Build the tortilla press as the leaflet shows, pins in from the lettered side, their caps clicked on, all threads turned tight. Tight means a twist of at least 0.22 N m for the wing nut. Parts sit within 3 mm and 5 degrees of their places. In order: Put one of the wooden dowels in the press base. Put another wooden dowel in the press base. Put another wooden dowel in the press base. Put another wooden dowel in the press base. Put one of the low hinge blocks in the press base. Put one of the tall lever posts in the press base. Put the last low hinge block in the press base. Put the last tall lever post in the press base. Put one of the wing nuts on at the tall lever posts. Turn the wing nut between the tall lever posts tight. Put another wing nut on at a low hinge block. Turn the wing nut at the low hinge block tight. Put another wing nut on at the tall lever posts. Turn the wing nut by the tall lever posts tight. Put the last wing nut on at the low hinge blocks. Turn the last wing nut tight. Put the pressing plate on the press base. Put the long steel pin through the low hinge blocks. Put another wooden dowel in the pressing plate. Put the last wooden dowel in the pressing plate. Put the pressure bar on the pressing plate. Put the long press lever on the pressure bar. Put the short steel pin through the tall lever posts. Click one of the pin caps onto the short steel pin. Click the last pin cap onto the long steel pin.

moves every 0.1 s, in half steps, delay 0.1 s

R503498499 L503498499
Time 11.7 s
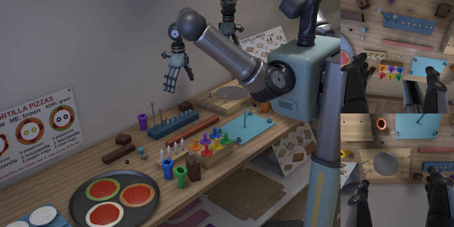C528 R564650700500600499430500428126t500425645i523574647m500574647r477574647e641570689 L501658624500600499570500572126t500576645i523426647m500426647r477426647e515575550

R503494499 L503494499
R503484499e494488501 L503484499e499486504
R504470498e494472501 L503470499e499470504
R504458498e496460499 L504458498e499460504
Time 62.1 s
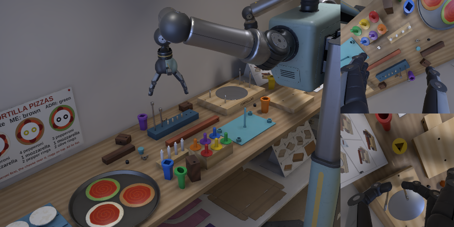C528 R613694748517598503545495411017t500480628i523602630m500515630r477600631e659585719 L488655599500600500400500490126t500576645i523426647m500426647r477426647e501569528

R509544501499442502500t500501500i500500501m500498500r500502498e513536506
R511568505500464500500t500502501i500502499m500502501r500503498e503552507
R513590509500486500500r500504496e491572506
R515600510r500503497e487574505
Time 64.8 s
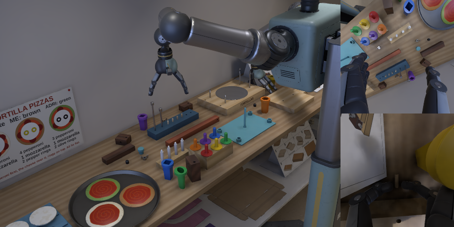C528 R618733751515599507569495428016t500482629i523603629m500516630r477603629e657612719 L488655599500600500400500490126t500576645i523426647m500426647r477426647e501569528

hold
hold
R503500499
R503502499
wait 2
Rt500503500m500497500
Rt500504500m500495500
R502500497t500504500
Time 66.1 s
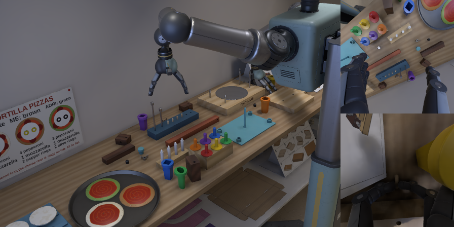C528 R618733751515599508569495428003t500488629i523603629m500509631r477603629e657612719 L488655599500600500400500490126t500576645i523426647m500426647r477426647e501569528

Rt500500499i500499501m500498498r500499501
Rt500501499i500496503m500495497r500495505
Ri500493506r500494505
Rt500502499i500494505r500494505
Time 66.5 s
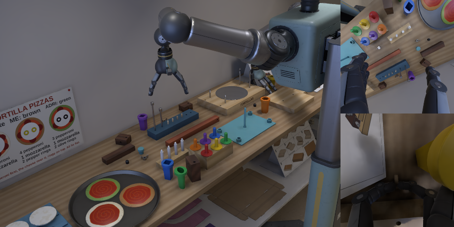C528 R618733751515599507569495428002t500488628i523598633m500508630r477598633e657613719 L488655599500600500400500490126t500576645i523426647m500426647r477426647e501569528

Ri500494505r500494505
R501496498t500503499i500494505r500494505
R501488498r500494505
R502484501
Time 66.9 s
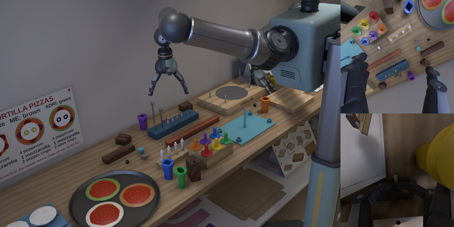C528 R618732751515599507569495428002t500488628i523592638m500508630r477595636e657612719 L488655599500600500400500490126t500576645i523426647m500426647r477426647e501569528

R503482499
R502480497t500502499i500501500m500497499
R499476497i500502498r500501499
R501476498i500503498r500502498
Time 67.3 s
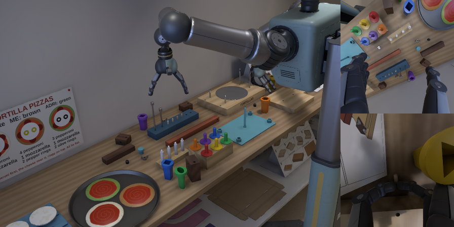C528 R618728751515599508569495428002t500488629i523592638m500508631r477592638e659610720 L488655599500600500400500490126t500576645i523426647m500426647r477426647e501569528

R501484498r500503498
R501490498i500504497r500500499
hold
hold
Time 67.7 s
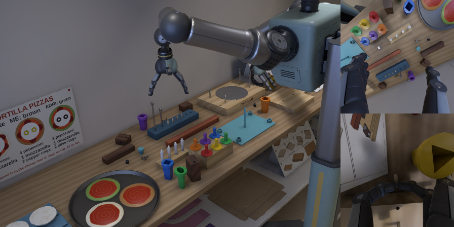C528 R618726751515599508569495428002t500488629i523594637m500508631r477592637e660608720 L488655599500600500400500490126t500576645i523426647m500426647r477426647e501569528

Ri500502498r500498501
hold
hold
Li500498499r500498499
Li500491496r500491496
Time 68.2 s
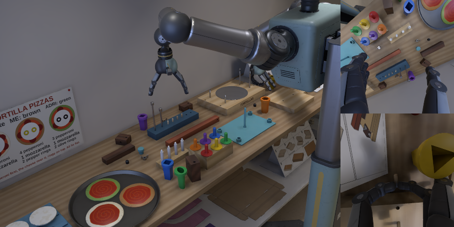C528 R618726751515599507569495428002t500488629i523591639m500508631r477591638e660608720 L488655599500600500400500490126t500576645i523426646m500426647r477426646e501569528

Li500483491r500483491
Li500481489r500481489
Li500481487r500481487
Li500486490r500486490
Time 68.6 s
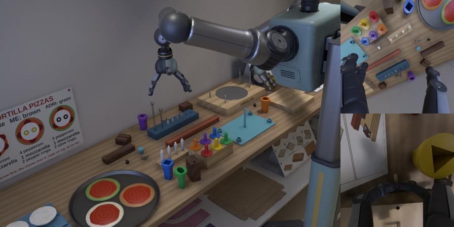C528 R618726751515599507569495428002t500488629i523591639m500508631r477591638e660608720 L488655599500600500400500490126t500576645i523403634m500426647r477403634e501569528

Li500492494r500492494
hold
Li500499499r500499499
R501492498 L512498508500502500500t500496500m500504500
R501480498 L526496525501506503500t500493500m500507500
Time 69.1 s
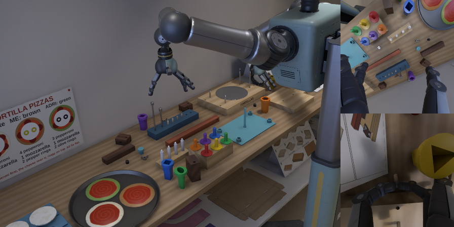C528 R618726751515599507569495428002t500488629i523591639m500508631r477591638e660608720 L488655600500600500400500490126t500575645i523398629m500426647r477398629e501569529

R501464498499504502500 L546496546499516509500t500490500m500509500
R502446497497510505500 L564498563499532516500t500490500m500510500
R501424496492524509500 L575500575500542522500t500491500m500510500e505462585
R497408493487542513500 L577502576500546524500t500492500m500511500e510460592
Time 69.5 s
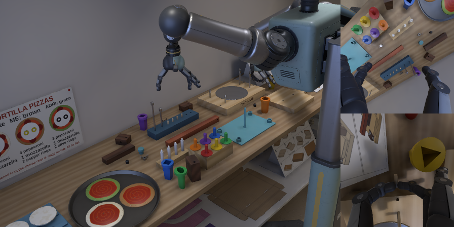C528 R617717751513599505565496424002t500488629i523591639m500508631r477591638e665603720 L498655611492600500401492507109t500564645i523397629m500438647r477397629e501563542

R485402483482552512500 L578502574503548524500t500494500m500511500e515468595
R474408468479554510500 L574504572507546522500t500494500m500511500e519476590
R456418454477554509500e493466500 L571506570507546522500t500494499m500511500e523478588
R444434443475554505500i500504497m500496498r500498501e478464500 L570506571510546521500t500493499m500511500e525484587
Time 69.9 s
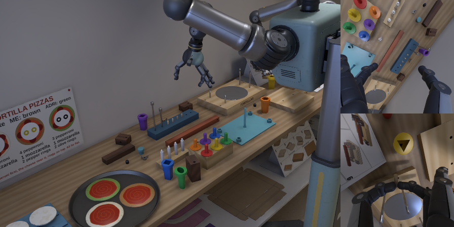C528 R611695745501599486527486405002t500488629i523591639m500508631r477591638e670596720 L516656630473596510415472544086t500556646i523397629m500453647r477397629e506557562

R437448436476552500500t500503499i500503498m500495498r500497502e467472499 L570506571513546521500t500492499m500511500e528490584
R433460431473550496500t500503498i500502498r500496503e460478499 L568506570514548519500t500491500m500512500e528494577
R433468428470548494500i500501499e454490500 L570506571515548517500t500491500m500512500e528500570
R429472426470548491500m500495497r500495503e450498500 L567508572518546517500t500491500m500512500e526508566
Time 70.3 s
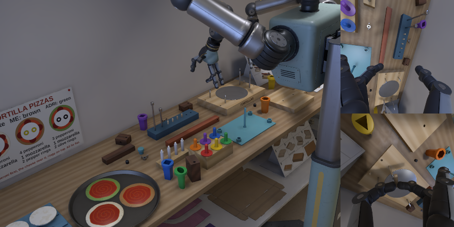C528 R599686732495595470494470405002t500488629i523592638m500508631r477588640e663591720 L529657645467590527437457565066t500548645i523397629m500465647r477397629e513554580

R428478427470544487500i500496503e445502499 L563514571517542514500t500491500m500512500e521516562
R426480424470544484500e442510497 L558518571517538511500t500491500m500511500
R428484425470542480500e437514496 L540522559512528508500t500490500m500506500
R427484426470540477500i500500499r500498501e429512491 L516522537t500489500m500504500
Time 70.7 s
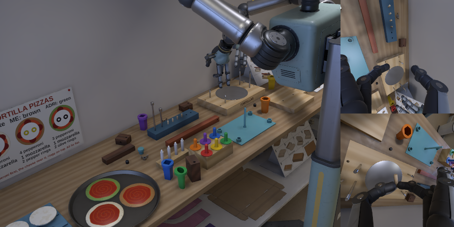C528 R583682716491587451460452422002t500488629i523589640m500508631r477584642e652592719 L543661661469583547463444575043t500539645i523397629m500478647r477397629e517558593

R425486425469536474500e420514487 L502518518t500488500
R427490422470534470500i500501499e416518484 L498512503t500488500
R427488422469532467500i500495503e409516477 L497502501t500497499i500501501m500505498r500501501
R428488425470530465500e405518469 Lt500491497i500504504m500516494r500504504
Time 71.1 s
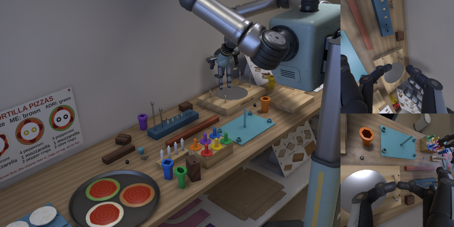C528 R565679698494574432429450451002t500488629i523588640m500508631r477582643e635595716 L543664666470582548466443575027t500526645i523397629m500481647r477397629e518561595

R425490425473528462500e395518455 Lt500497500i500501500m500499500r500501500
R427492426475524459500e387514443 Lt500496501i500499499m500495502r500499499
R428492425479518464500 Lt500500501i500498498m500496502r500498498
R429492426486512474500 Lt500498500m500496501
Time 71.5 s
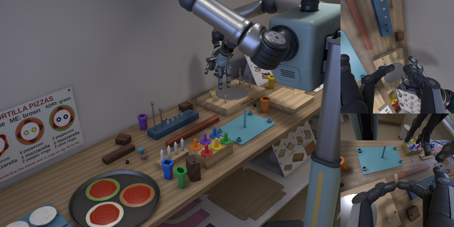C528 R551677684501561421411465472002t500488629i523584643m500508631r477582643e613598705 L544664666470582548466443575021t500522645i523398630m500483646r477398630e518561595

R443492438493506486500 L501498496
R465494455m500496498r500501500
R484496474t500502499i500502499m500497499r500503498 Lt500499500m500499500
R493498488i500504497m500497498r500505497
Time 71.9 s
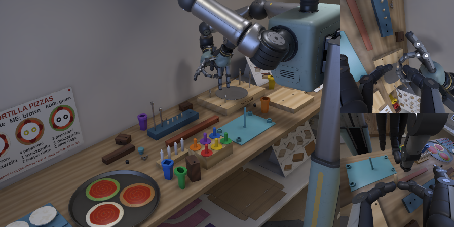C528 R539676672503557418407472477002t500488629i523584643m500508631r477583643e603600697 L543664665470582549466443575022t500521645i523398629m500481647r477398629e517561595

R499498494i500505497r500506497
R501498496r500505497
Ri500503498r500503498
hold
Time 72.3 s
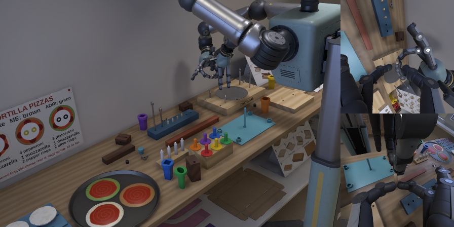C528 R539676671503557418407472477002t500488629i523589640m500508631r477589639e603601697 L543664666470582548466443575022t500521645i523398629m500481646r477398629e517561595

hold
hold
hold
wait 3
R505498496 L499500497
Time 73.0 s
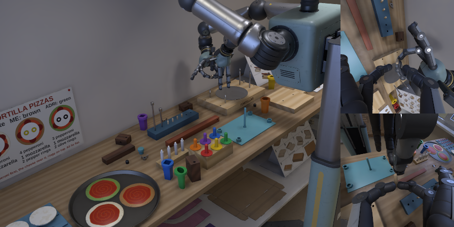C528 R539676671503557418407472477002t500488629i523590639m500508631r477590639e603601697 L543664666470582548466443575022t500521645i523398629m500481646r477398629e517561595

hold
hold
hold
L499506502
L496514507
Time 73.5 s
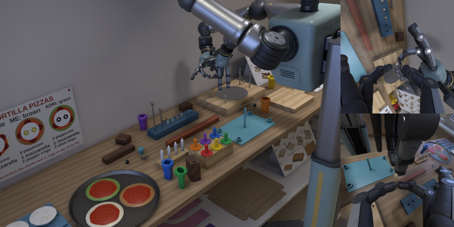C528 R539676671503557418407472477002t500488629i523590639m500508631r477590639e603601697 L543665666470582549466443575022t500521645i523398629m500481646r477398629e517562595

L494516508
L496514507
L497510505
R503498495 L499510504
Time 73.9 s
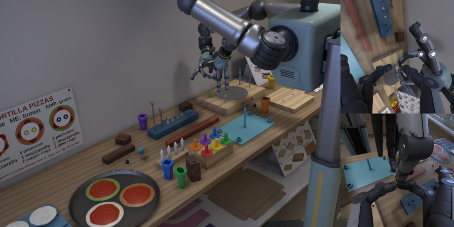C528 R539676671503557418407472477002t500488629i523590639m500508631r477590639e603601697 L541669668470582548466443575022t500521645i523398629m500481646r477398629e516564596

L499508504
L499506502
L500502500
hold
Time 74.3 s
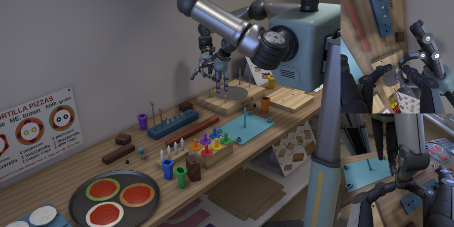C528 R539676671503557418407472477002t500488629i523590639m500508631r477590639e603601697 L541670669470582548466443575022t500521645i523398629m500481646r477398629e516566597

hold
hold
hold
L501500498
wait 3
L504496498
hold
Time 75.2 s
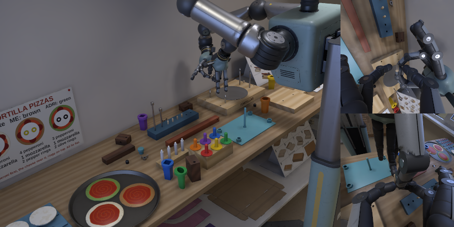C528 R539676671503557418407472477002t500488629i523590639m500508631r477590639e603601697 L541670669470582548466443575022t500521645i523398629m500481646r477398629e516566597

hold
L504498498
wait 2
Lt500499500m500501500
Lt500496500m500505500
hold
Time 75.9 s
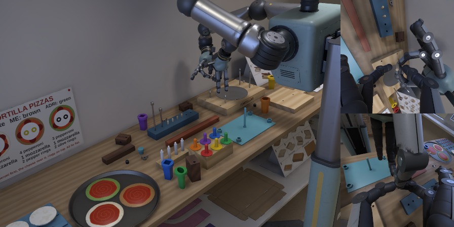C528 R539676671503557418407472477002t500488629i523590639m500508631r477590639e603601697 L541670669470582548466443575020t500520645i523398629m500482647r477398629e516566597

Lt500496500m500505500
Lt500496500m500505500
Lt500496500m500505500
Lt500496500m500505500
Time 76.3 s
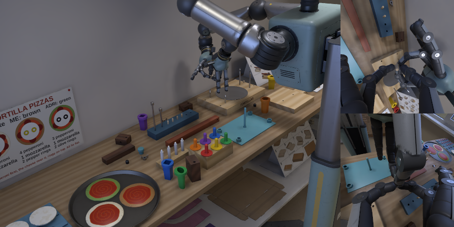C528 R539676671503557418407472477002t500488629i523590639m500508631r477590639e603601697 L541670669470582548466443575009t500515645i523398629m500488647r477398629e516566597

Lt500496500m500505500
Lt500496500m500500499
Lt500499500m500503499
Lt500496498i500503503m500508496r500503503
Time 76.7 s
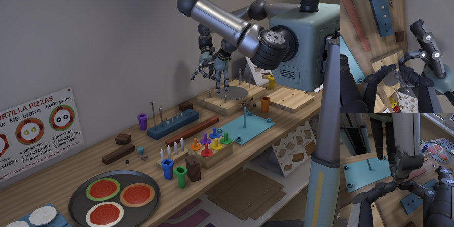C528 R539676671503557418407472477002t500488629i523590639m500508631r477590639e603601697 L541670669470582549466443575006t500513645i523398629m500489647r477398629e516566597

Lt500495497i500506505m500512495r500506505
Li500506505r500506505
Lt500494498i500506505m500510496r500506505
Li500506505r500506505
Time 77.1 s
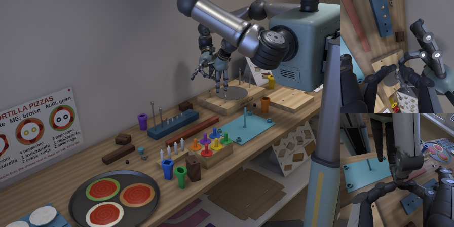C528 R539676671503557418407472477002t500488629i523590639m500508631r477590639e603601697 L541670669470582548466443575004t500512644i523403634m500491646r477403634e516566597

Li500507505r500507505
Li500507505r500507505
Ri500501500m500498499r500501500
Rt500501500m500499500r500501500 Li500504503r500504503
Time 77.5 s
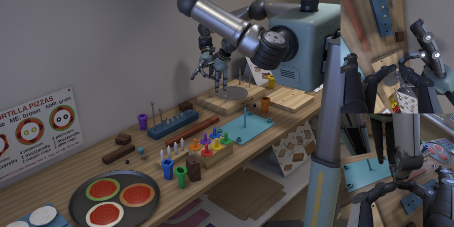C528 R539676671503557418407472477002t500488629i523591638m500508631r477591638e603601697 L541670669470582548466443575004t500512645i523411640m500491646r477411640e516566597

Rt500499500i500499500m500501500r500499500
Li500501500r500501500
Rt500498500m500501500
Rt500498500m500502500
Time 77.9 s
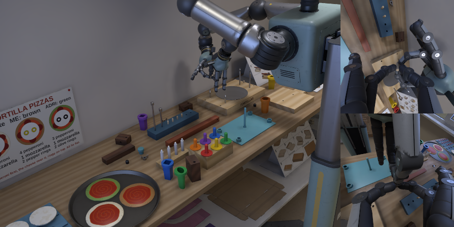C528 R539676671503557418407472477004t500487629i523589639m500509631r477589639e603601697 L541670669470582548466443575004t500512645i523415643m500491646r477415643e516566597

Rt500496500i500501500m500504500r500501500
Rt500493500i500505497m500508500r500505497
Rt500491501i500508495m500510500r500507495
Rt500491501i500509493m500510500r500509493
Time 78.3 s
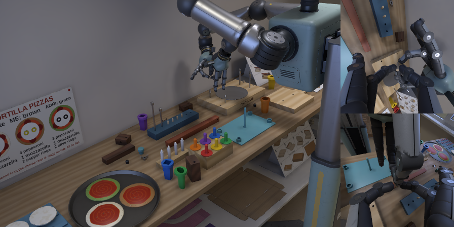C528 R539676671503557418407472477017t500481629i523593636m500516631r477593636e603601697 L541670669470582548466443575003t500512645i523417644m500491646r477417644e516566597

Rt500495500i500508494r500508494
Ri500506495
Rr500504497
hold
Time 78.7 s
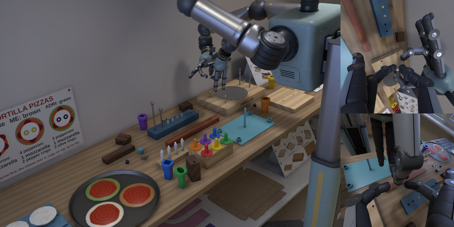C528 R539676671503557418407472477028t500476629i523602630m500522631r477602630e603601697 L541670669470582548466443575003t500512645i523417644m500491646r477417644e516566597

R504498498
R503490509
R501482520
R502478523
R503480521
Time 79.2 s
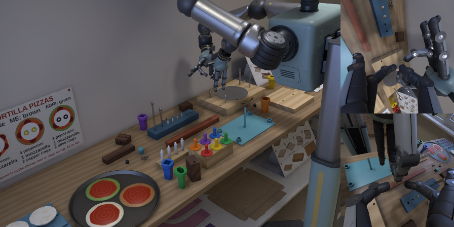C528 R539673675503557418407472477028t500476629i523602629m500522631r477603629e602598696 L541670669470582548466443575003t500512645i523417644m500491646r477417644e516566597

R503486514
R503494502
hold
hold
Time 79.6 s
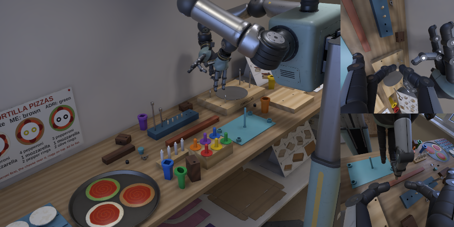C528 R539671678503557418407472477028t500476629i523602629m500522631r477603629e602597696 L541670669470582548466443575003t500512645i523417644m500491646r477417644e516566597

R517482500504496501500
R534466506512490501500
R559462516522476503500 Lt500494497i500494496m500509497r500494496
R580472520533460505500
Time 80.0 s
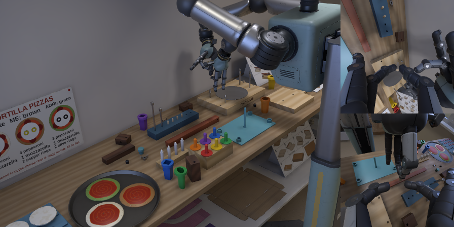C528 R545666680510564424410473466028t500476629i523602629m500522631r477603629e605587698 L541670669470582548466443575004t500512645i523417644m500491646r477417644e516566597

R589476522539454510500
R592480521541452511500
R595482523539452514500
R600488524536450517500i500496505 Lt500495498m500511495
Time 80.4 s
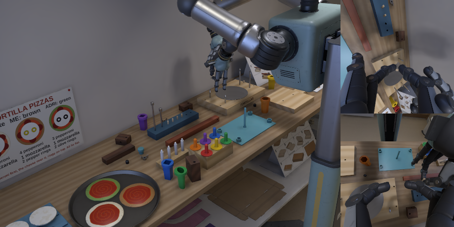C528 R562661686523584451428481434028t500476629i523614617m500522631r477604628e617568700 L544670668470582549467443575003t500512644i523417643m500491647r477417643e518566600

R612496523536444522500i500491510
R604494517534442525500i500492508r500493507
R595486521533446527500i500496504r500497503e610460519 Lt500497499i500494496m500507497r500494496
R594486522529448529500r500499501 Lt500498499i500491494m500505498r500491494
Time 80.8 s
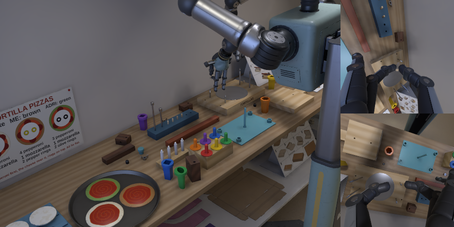C528 R585660693518597482461490409028t500476629i523603629m500522631r477603628e642557706 L541670669470582549466443575003t500512644i523416643m500491647r477416643e516566598

R595486523525450531500 Li500490493r500490493
R595486523520456531500i500501499e654522519 Li500491494r500491494
R577484518511472519500e621534514 Li500492495r500492495
R558484515506488506500e575522503
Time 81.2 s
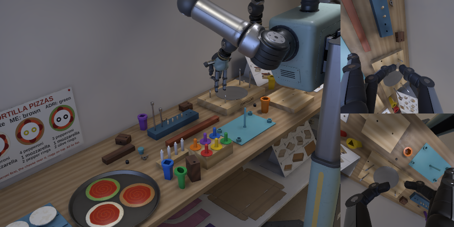C528 R603657698500600499491499400028t500476629i523601631m500522631r477603629e673560709 L542670669470582549466443575004t500513644i523408638m500491647r477408638e516566597

R527488506
R504494498
hold
hold
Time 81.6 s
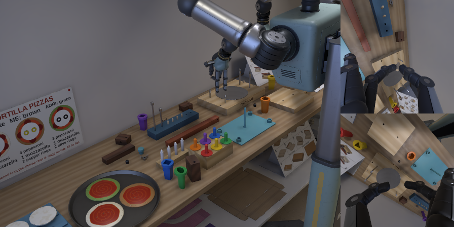C528 R607655700500600500492500400028t500476629i523601631m500522631r477603629e677560709 L541670669470582548466443575004t500513644i523407637m500491647r477407637e516566597

B501499499
B506493496
B515481491
B525470485
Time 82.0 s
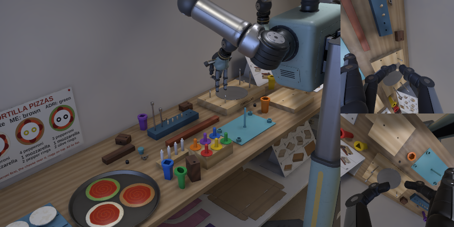C528 R609654702500600501491501400028t500476629i523601631m500522631r477603629e679560713 L543669673471582550467443575004t500513644i523407637m500491647r477407637e517566603

B530463482
B530464482
B524470485
L503494488502500501500 B514483491
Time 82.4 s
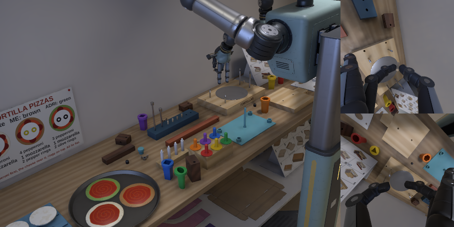C528 R617656728500600499486499401028t500476629i523601631m500522631r477603629e688560729 L550671701473583549470444578004t500513644i523407637m500491647r477407637e520566628

R500488476502500501500
Li500497498m500504499r500497498
hold
R497500501
